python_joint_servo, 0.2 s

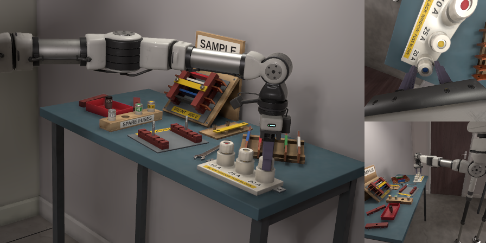R joints 43 91 92 39 88 89 168, 564 -622 60, 0 0 -100, 94 34 0, 46. Torso joints 654. Camera -738 -1014 573, 86 41 -30, 44 -89 5
arm.servo_j([0.746, 1.583, 1.606, 0.689, 1.533, 1.559, 2.930])
arm.gripper.move(0.046)
torso.move(0.654)

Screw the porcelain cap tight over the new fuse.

arm.servo_j([0.743, 1.583, 1.605, 0.693, 1.533, 1.558, 2.954])
arm.gripper.move(0.055)
